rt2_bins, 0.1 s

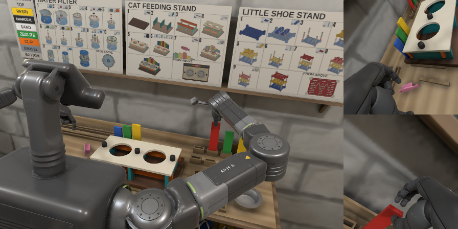R 693 -299 977, 27 -1 -96, 96 -2 27, 24, tips 15 27 124, 24 66 126, 6 66 126, -10 40 66, -22 39 60. L 459 313 950, 0 -1 -100, -70 72 -1, 41, tips 15 -8 124, 14 -85 125, 6 -43 74, -10 -40 66, -21 -39 60. Base. Camera -284 -342 1510, 86 22 -47, 26 -96 3

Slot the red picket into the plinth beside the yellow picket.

0 129 129 125 128 128 128 206 128 131 128 128 123 128 128 123 128 128 128 128 128 128 128 128 128 128 128 128 128 145 128 128 128 128 128 128 128 128 128 128 128 128 128 128 128 128 128 128
